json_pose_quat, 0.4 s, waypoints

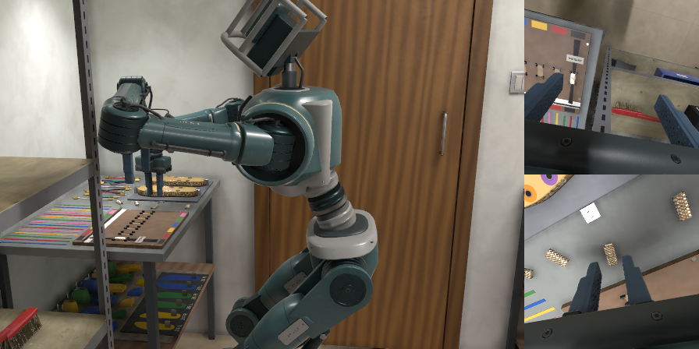R 495 -322 56, 0 0 -100, -97 24 0, 27. L 402 81 231, 0 0 -100, 0 100 0, 110. Base. Camera -73 1378 582, 12 -96 -26, -99 -12 0
{"right": {"position": [0.495, -0.322, 0.056], "rotation": [0.001, 0.618, -0.786, 0.000], "gripper": 0.027}, "left": {"position": [0.402, 0.081, 0.231], "rotation": [0.000, 0.000, 1.000, 0.000], "gripper": 0.110}, "base": [0.000, 0.000, 0.000]}

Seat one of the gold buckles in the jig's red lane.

{"right": {"position": [0.497, -0.320, 0.055], "rotation": [0.001, 0.608, -0.794, 0.000]}, "left": {"position": [0.401, 0.081, 0.231]}}
